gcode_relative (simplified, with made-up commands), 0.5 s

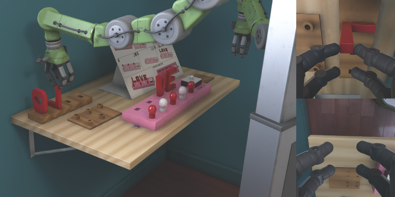R 405 -407 175, 0 0 -100, -35 94 0, 30, tips 18 -23 146, 18 23 147, -18 23 146, -18 -23 147. L 634 373 129, 3 -15 -99, 97 23 -1, 17, tips 18 18 145, 18 -15 144, -18 -15 144, -18 16 144. Base. Camera -723 1114 732, 69 -60 -40, -64 -76 4

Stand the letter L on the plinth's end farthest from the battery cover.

T1 G91 G1 X0.0 Y0.0 Z0.0 A0.0 B0.0 C0.0 S29.8
T2 G91 G1 X0.3 Y0.0 Z-12.6 A0.0 B-0.2 C-0.1 S26.8
T2 M100 (thumb) 0.0 5.8 2.4
T2 M100 (index) 0.0 -9.2 3.6
T2 M100 (middle) 0.0 -8.7 2.9
T2 M100 (ring) 0.0 9.1 2.8
